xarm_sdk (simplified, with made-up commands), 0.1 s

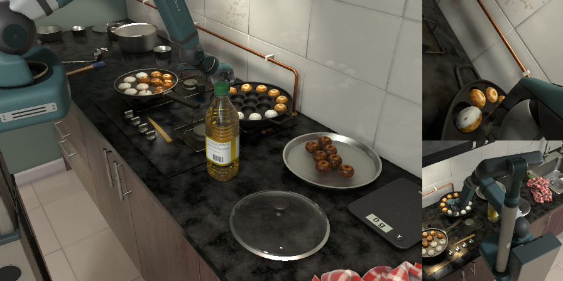R 667 155 88, 23 -9 -97, 89 42 17, 0, tips 21 44 80, 17 48 124, 6 44 74. Base. Camera 95 -955 708, 34 76 -55, 90 -43 -3
arm.set_servo_cartesian([667.4, 155.1, 88.3, 170.0, 10.3, 113.4])
arm.set_gripper_position(0)
arm.move_thumb(21.3, 44.0, 80.2)
arm.move_index(17.2, 47.5, 124.4)
arm.move_middle(6.2, 43.5, 74.4)
base.move(0.0, 0.0, 0.0)

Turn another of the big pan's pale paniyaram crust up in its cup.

arm.set_servo_cartesian([667.1, 154.8, 77.9, 169.9, 10.4, 113.1])
arm.move_thumb(21.4, 44.5, 80.3)
arm.move_index(17.0, 47.7, 124.8)
arm.move_middle(6.1, 43.3, 74.8)
